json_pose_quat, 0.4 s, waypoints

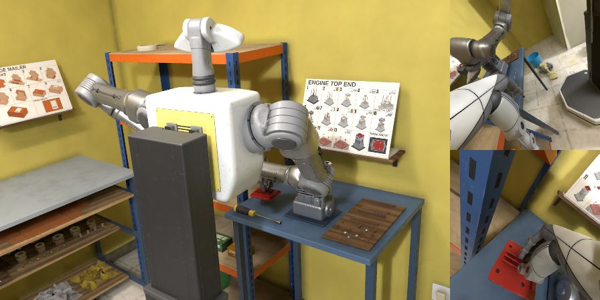R 574 176 75, -1 4 -100, 100 3 0, 10, tips 17 38 133, 25 62 134, 6 65 134, -11 46 60. L 311 360 117, 0 0 -100, -30 95 0, 74, tips 9 10 133, 16 -112 134, 6 -47 81, -11 -43 72. Base. Camera -827 -788 817, 73 61 -31, 62 -78 -8
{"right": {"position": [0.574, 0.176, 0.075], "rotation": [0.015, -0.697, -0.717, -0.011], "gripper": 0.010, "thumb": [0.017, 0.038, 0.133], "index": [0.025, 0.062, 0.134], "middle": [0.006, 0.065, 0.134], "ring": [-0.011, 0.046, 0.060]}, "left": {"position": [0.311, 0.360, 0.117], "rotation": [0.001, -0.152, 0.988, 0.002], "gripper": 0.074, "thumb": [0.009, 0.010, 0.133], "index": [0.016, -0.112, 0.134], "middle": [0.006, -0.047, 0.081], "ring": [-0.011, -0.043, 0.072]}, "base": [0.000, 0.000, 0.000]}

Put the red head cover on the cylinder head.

{"right": {"position": [0.578, 0.125, 0.230], "rotation": [0.025, -0.735, -0.678, -0.004], "gripper": 0.000, "thumb": [0.019, 0.063, 0.121], "index": [0.023, 0.050, 0.129], "middle": [0.006, 0.052, 0.128]}, "left": {"position": [0.311, 0.360, 0.116], "index": [0.017, -0.113, 0.134]}}
